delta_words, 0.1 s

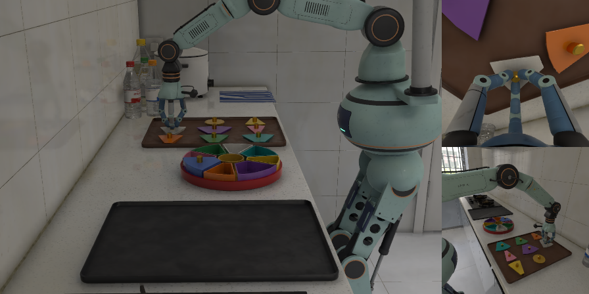R -171 479 1772, -1 100 0, -87 -1 -50, 12, tips 0 -13 148, 12 7 148, -14 8 147. Base. Camera 514, 0 30 95, 100 1 0

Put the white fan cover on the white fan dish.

R down 2 close 12t500519487i474486480m524486481 B500500500
